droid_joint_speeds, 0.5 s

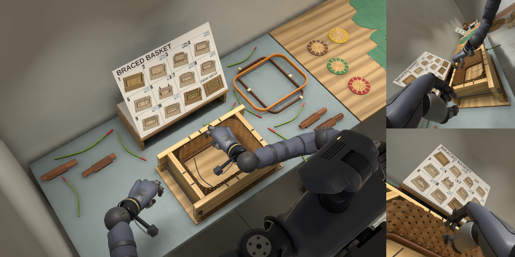R joints 39 18 -74 105 -26 -83 81, 556 -8 905, 54 -1 -84, 84 -8 54, 14, tips 15 32 124, 24 61 126, 7 61 125, -10 41 63, -21 38 58. L joints 85 90 -95 110 137 -48 -69, 439 315 1023, 13 -28 -95, -39 87 -31, 14, tips 15 -32 125, 24 -61 125, 6 -61 125, -10 -40 66, -22 -39 60. Torso joints 731. Base. Camera -98 555 2410, 42 -31 -86, -59 -81 0

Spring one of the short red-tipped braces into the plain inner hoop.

[0.15, -0.03, 0.12, 0.41, 0.18, -0.41, -0.29, 0.85, 0.000, 0.000, 0.000, 0.000, 0.000, 0.000, 0.000, 0.000, 0.000, 0.000, 0.000, 0.003, 0.000, 0.002, 0.002, 0.00, 0.00, 0.00, 0.00, 0.00, 0.00, 0.00, 0.85, 0.000, 0.000, 0.000, 0.000, 0.000, 0.000, 0.000, 0.000, 0.000, 0.000, 0.000, 0.000, 0.000, 0.000, 0.000, 0.001, 0.000, 0.000, 0.000]
